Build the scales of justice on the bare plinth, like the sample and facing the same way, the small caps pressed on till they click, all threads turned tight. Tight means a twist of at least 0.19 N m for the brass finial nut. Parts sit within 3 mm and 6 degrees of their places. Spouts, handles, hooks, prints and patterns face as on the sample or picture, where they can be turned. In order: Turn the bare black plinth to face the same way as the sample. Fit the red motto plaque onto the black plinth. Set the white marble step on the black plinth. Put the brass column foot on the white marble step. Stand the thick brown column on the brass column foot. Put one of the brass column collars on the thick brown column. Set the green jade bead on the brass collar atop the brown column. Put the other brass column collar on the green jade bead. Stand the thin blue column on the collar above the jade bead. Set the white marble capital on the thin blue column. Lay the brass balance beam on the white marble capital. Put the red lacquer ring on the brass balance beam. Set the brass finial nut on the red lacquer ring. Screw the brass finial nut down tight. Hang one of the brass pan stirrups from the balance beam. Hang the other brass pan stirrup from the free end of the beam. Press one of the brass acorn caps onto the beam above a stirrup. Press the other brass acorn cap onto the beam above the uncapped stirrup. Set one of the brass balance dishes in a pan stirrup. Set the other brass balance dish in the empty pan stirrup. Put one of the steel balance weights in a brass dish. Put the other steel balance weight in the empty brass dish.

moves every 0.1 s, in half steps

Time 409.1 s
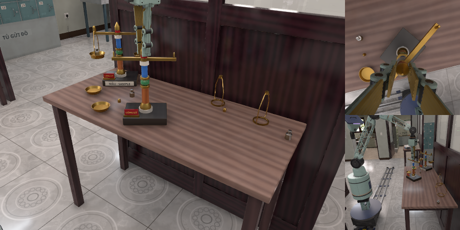C530 R473575502500600500547500412026e414440414

R501500502499582498500
R501500502499584498500
R501500502500584500500
R501500502500584500500
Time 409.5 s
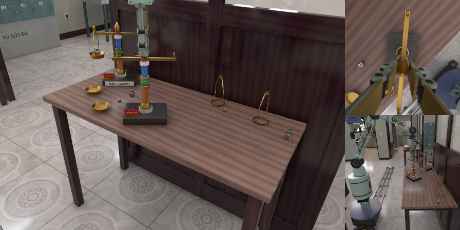C530 R473575502500600500490500401026e413440414

R500502500500584500500
R500502500500580500500
R500502500500552500500
hold
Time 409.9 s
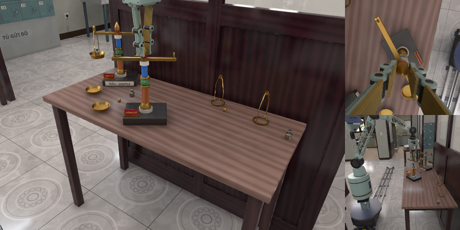C530 R473575502500600500443500418026e413440414

hold
hold
R500500500500502500517
hold
hold
